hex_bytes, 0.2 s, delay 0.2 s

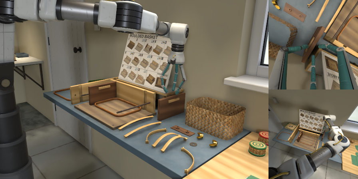R 193 344 1140, -6 100 8, -63 -10 77, 44, tips 0 -29 200, 25 14 199, -24 14 200. Base. Camera 483, 0 28 96, 100 0 0

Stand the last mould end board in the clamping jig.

7F27E6914800800800BFA800800800800800800800800800800800800
